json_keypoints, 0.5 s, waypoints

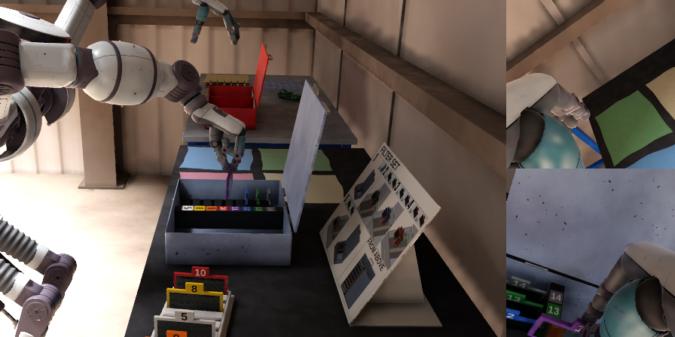R 747 -339 1042, 6 0 -100, 96 -28 6, 0, tips 21 48 153, 25 68 156, 9 56 79. L 686 306 1282, 0 0 -100, -100 0 0, 119, tips 21 13 152, 30 -130 154, 6 -130 154. Base. Camera 745 -1747 1535, 4 94 -34, 100 -3 3
{"right": {"points": [738.7, -338.5, 1161.4, 737.0, -336.0, 1041.0, 756.1, -341.6, 1042.2], "thumb": [21.1, 48.0, 152.9], "index": [24.9, 67.8, 155.5], "middle": [8.9, 55.8, 78.9]}, "left": {"points": [685.8, 306.2, 1402.3, 616.4, 306.2, 1282.2, 755.4, 306.3, 1282.3], "thumb": [21.4, 13.5, 151.9], "index": [30.0, -129.6, 153.6], "middle": [5.8, -130.1, 154.5]}, "base": [0.0, 0.0, 0.000]}

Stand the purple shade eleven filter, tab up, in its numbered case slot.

{"right": {"points": [749.6, -268.0, 1153.8, 747.8, -265.2, 1033.4, 767.9, -268.7, 1034.8], "thumb": [26.1, 64.9, 146.9], "index": [28.4, 48.1, 148.0], "middle": [8.9, 55.0, 78.9]}, "left": {"points": [685.9, 306.9, 1401.7, 616.5, 306.7, 1281.7, 755.5, 306.8, 1281.8]}, "base": [0.0, -0.8, 0.000]}
